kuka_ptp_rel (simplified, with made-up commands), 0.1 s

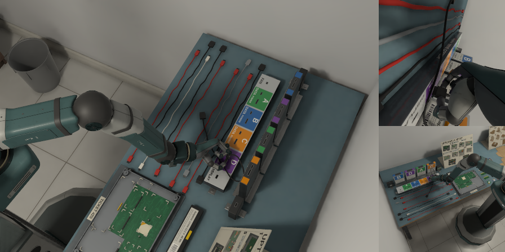R joints 48 76 87 -49 -72, 500 -522 53, 2 -87 -49, 100 3 -2, 8, tips 13 30 107, 19 62 108, 7 45 63. Torso joints 768. Base. Camera 28 -795 1431, 34 30 -89, 55 -83 -7

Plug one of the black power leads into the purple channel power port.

PTP_REL {A1 -0.04, A2 0.04, A3 0.02, A4 -0.07, A5 0.01}
GRIP(0.0)
